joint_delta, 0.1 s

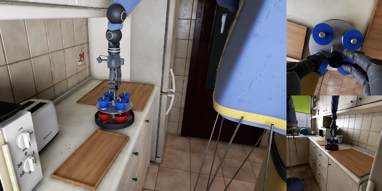R joints 117 22 -136 116 -49 8 -113, 675 -110 1096, 0 0 -100, 34 -94 0, 38, tips 0 -31 176, 15 29 178, -15 30 178. Torso joints 903. Base. Camera 156 759 1462, 35 -86 -38, -92 -39 4

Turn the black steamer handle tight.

R519483471502532511253499t500500501i500500500m500500500 T499
